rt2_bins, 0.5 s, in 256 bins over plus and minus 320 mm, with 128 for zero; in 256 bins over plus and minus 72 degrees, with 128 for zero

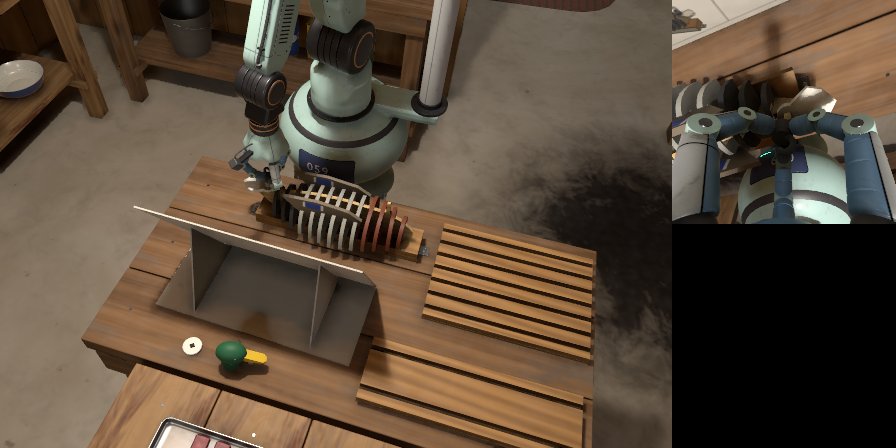R 268 -77 975, 0 -1 -100, -76 -65 0, 17, tips 0 -19 132, 13 7 132, -14 7 132. Base. Camera 1059 305 1882, -61 -17 -77, -30 95 2

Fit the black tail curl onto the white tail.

0 127 126 126 129 127 130 251 128 128 128 128 128 128 128 128 128 128 128 128
